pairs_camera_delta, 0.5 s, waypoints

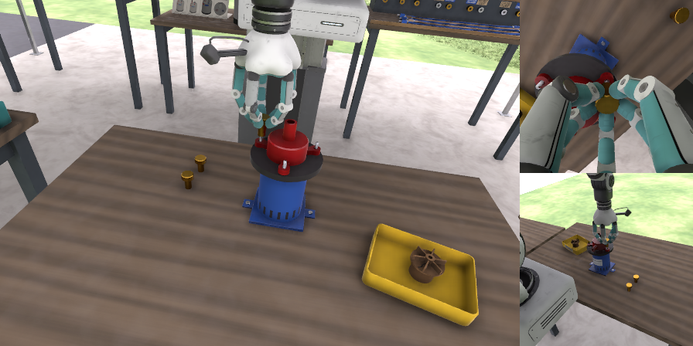R 6 -103 584, -7 79 61, 47 -51 72, 21, tips 0 -17 146, 18 -5 146, 12 15 146, -11 15 147, -16 -5 146. Base. Camera 475, 7 -79 -60

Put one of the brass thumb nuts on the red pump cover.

position x=-1 y=+8 z=+7 grip=-14 thumb thumb_x=+0 thumb_y=+15 thumb_z=-9 index index_x=-22 index_y=+5 index_z=-13 middle middle_x=-15 middle_y=-19 middle_z=-15 ring ring_x=+15 ring_y=-18 ring_z=-14 little little_x=+22 little_y=+6 little_z=-14 | base forward=+0 left=+0 turn_left=+0.0
